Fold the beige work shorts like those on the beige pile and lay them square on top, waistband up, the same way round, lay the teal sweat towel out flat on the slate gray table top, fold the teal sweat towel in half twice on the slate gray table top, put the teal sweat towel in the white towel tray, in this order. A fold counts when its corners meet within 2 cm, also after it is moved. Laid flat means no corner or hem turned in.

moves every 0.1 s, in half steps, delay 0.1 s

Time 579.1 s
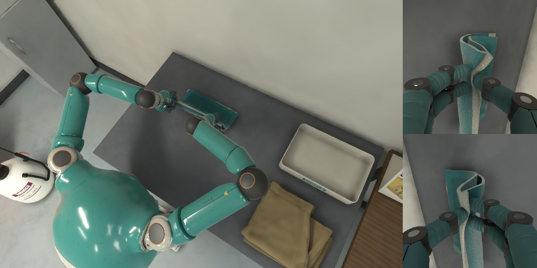C567 R490759371528586543453551428000t500489645i512506647m488504645e521689291 L445759401528586543547449572001t500511646i512493646m488493645e358712403

R480534470504500498500e500508504 L480534470504500498500
R480534470504500498500e499506506 L480534470504500498500
R481532472504500498500 L481532472504500498500
R483532472504500498500 L481532472504500498500
R483530472504500498500 L483532472504500498500
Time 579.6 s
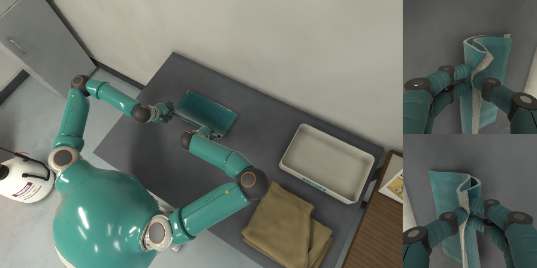C567 R486768364529584546455555430000t500489645i512506647m488504645e522691292 L440767394530584546546445570001t500512646i512493646m488493645e357716404

R485530474504500498500 L483528474504500498500e502512500
R485528476504500498500 L483526476
R485526476 L485526476502500500500
R485526476 L485526476
R485526476 L485526478
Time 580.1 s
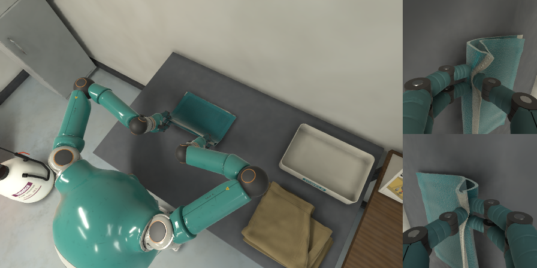C567 R481775357531582549456558431000t500489645i512506647m488504645e522696295 L436775387532582548545442568001t500512646i512493646m488493645e357721404

R485524478500500498500 L485524478
R485524478 L483522478
R488522479 L486522480502500500500
R490518481502500500500 L488520483
R479518488502498502500e472472535 L490516485
